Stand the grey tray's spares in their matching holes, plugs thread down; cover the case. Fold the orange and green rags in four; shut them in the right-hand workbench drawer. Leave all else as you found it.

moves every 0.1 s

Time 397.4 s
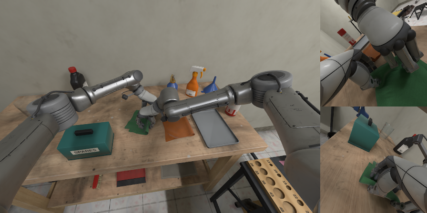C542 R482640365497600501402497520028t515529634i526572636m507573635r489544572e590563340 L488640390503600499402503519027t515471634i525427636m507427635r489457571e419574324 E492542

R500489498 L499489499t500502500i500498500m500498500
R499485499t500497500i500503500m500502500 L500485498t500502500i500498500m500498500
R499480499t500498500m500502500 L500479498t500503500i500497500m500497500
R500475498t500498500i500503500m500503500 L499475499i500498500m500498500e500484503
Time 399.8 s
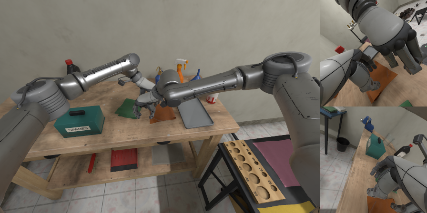C542 R482620366497600501402497520042t514522634i526580636m507580635r489544572e591549341 L487620391503600499402503519041t514478634i526420636m507421635r489457571e415563326 E492542

hold
hold
hold
hold
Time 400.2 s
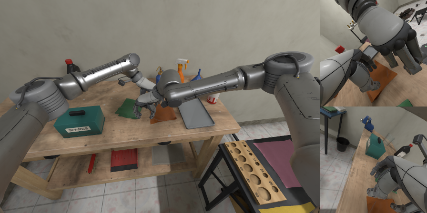C542 R482620365497600501402497520042t514522634i526580636m507580635r489544572e592548340 L488620390503600499402503519041t514478634i526420636m507421635r489457571e415563325 E492542

R499500499
hold
hold
hold
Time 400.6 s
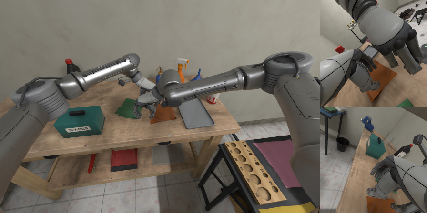C542 R482620365497600501402497520042t514522634i526580636m507580635r489544572e592548340 L488620390503600499402503519041t514478634i526420636m507421635r489457571e416563325 E492542

Rt501508500i500511500m500505502r500499501
Rt505531498i502535496m500523504r499500519
Rt511557487i503559482m499559494r497525550
Rt515573467i502557475m498574477r493580552
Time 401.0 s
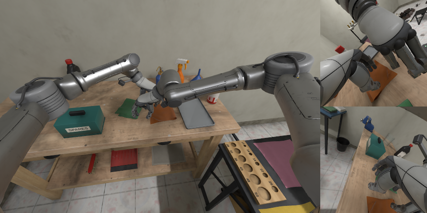C542 R482620365497600501402497520044t518549633i528613632m507605639r489543593e592548340 L488620390503600499402503519041t514478634i526420636m507421635r489457571e415563325 E492542

Rt512556468i501540474m498559473r493609516
Rt506528480i500517485r495588485
Ri500505495m500505495r499533485
Rt500502498i499491507m500495504r500505496
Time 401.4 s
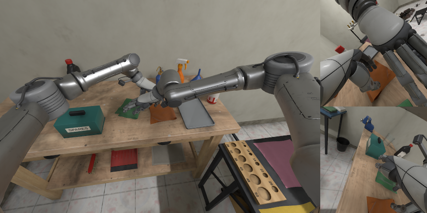C542 R482620365497600501402497520040t530602604i529652608m505663613r482649612e592548340 L488620390503600499402503519041t514478634i526420636m507421635r489457571e415563325 E492542

Rt500499501i498468515m500476514r501488508
Rt499498502i497449510m500451514r502467511
Rt499498502i497451500m500440503r503447505
Rt498494505i498466491m500453493r503450495
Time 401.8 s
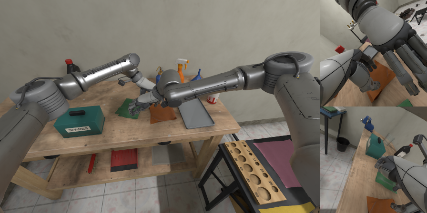C542 R482620365497600501402497520001t529601605i526610622m505626629r483627623e592548340 L488620390503600499402503519041t514478634i526420636m507421635r489457571e415563325 E492542

Rr502470492
Rt499497502i499484494
Rt500499501r500496498
R500499498t500499499i500487496
